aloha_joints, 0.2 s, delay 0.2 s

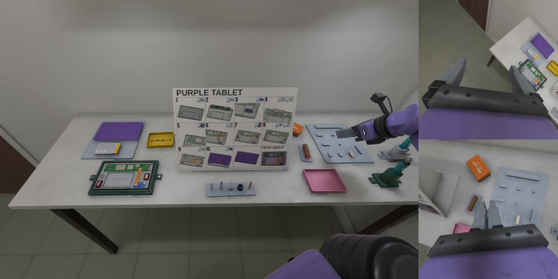R joints 111 125 80 100 75 74 -47, 357 -674 129, 64 -3 -77, -3 -100 1, 8. L joints 153 87 66 121 45 116 5, 460 410 353, 62 16 -77, 24 -97 0, 94. Torso joints 683. Base. Head -26 46. Camera 122 -35 600, 63 -30 -72, -43 -90 0
[2.670, 1.525, 1.152, 2.106, 0.778, 2.025, 0.086, 1.00, 1.946, 2.190, 1.393, 1.739, 1.307, 1.292, -0.825, 0.09, 0.683, 0.000, 0.000, 0.000, -0.449, 0.799]

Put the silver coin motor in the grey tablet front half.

[2.670, 1.526, 1.152, 2.106, 0.779, 2.023, 0.086, 1.00, 1.917, 2.294, 1.394, 2.106, 1.267, 1.287, -0.685, 0.06, 0.683, 0.000, 0.000, 0.000, -0.448, 0.799]
